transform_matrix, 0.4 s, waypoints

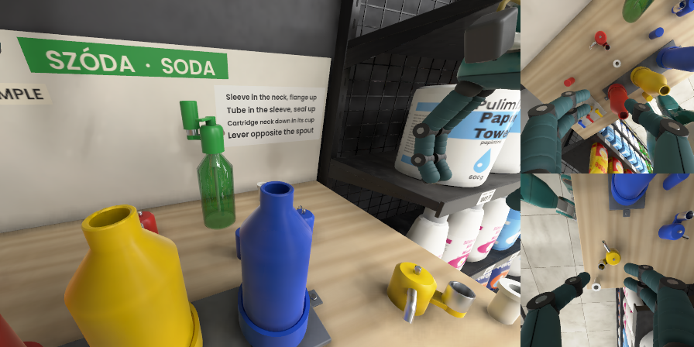R 373 -224 223, 1 2 -100, 94 34 2, 47, tips 0 -33 145, 12 32 146, -12 32 147. L 414 276 355, -1 0 -100, -35 -94 0, 48, tips 0 33 145, 12 -32 147, -12 -32 147. Base. Camera 200 -1 301, 93 -1 -37, -1 -100 0
right matrix: -0.339 0.941 0.012 0.373 0.941 0.339 0.017 -0.224 0.012 0.017 -1.000 0.223; gripper: 0.047; thumb: 0.000 -0.033 0.145; index: 0.012 0.032 0.146; middle: -0.012 0.032 0.147
left matrix: 0.938 -0.345 -0.014 0.414 -0.345 -0.938 0.000 0.276 -0.013 0.005 -1.000 0.355; gripper: 0.048; thumb: 0.000 0.033 0.145; index: 0.012 -0.032 0.147; middle: -0.012 -0.032 0.147
base: 0.000 0.000 0.000

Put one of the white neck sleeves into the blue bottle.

right matrix: -0.330 0.944 0.010 0.372 0.944 0.330 0.008 -0.315 0.005 0.012 -1.000 0.151; gripper: 0.048; index: 0.012 0.031 0.146
left matrix: 0.939 -0.344 -0.010 0.432 -0.344 -0.939 0.004 0.279 -0.011 0.000 -1.000 0.361
